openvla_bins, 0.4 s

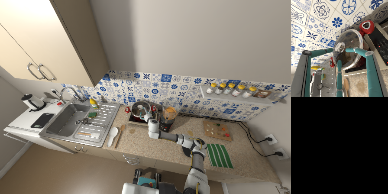R -21 148 1043, -31 -28 91, 16 93 34, 50, tips 0 -31 199, 27 16 200, -27 16 200. Base. Camera 2033, 0 -68 -73

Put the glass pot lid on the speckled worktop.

117 118 160 128 128 128 87 128 124 128 132 129 128 125 129 128 128 128 128
